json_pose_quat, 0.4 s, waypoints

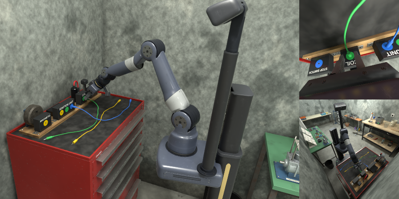R 650 -238 65, 62 -12 -78, 18 98 -1, 32. Base. Camera 118 1097 695, 10 -91 -41, -99 -15 8
{"arm": {"position": [0.650, -0.238, 0.065], "rotation": [0.332, 0.082, 0.939, -0.034], "gripper": 0.032}, "base": [0.000, 0.000, 0.000]}

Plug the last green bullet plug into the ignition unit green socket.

{"arm": {"position": [0.634, -0.194, 0.114], "rotation": [0.334, -0.012, 0.942, 0.004]}}
